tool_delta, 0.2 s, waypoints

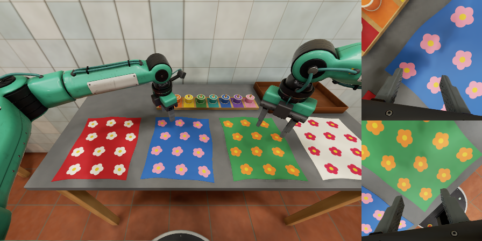R 279 351 309, 1 100 -1, 77 -1 -64, 60. L -54 431 459, 7 99 10, 53 4 -85, 60. Base. Head 0 46. Camera 513, 0 72 70, 100 0 0

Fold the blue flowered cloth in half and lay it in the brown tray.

R477456523501500531500 L473517503498496520500 B499501500 E501499
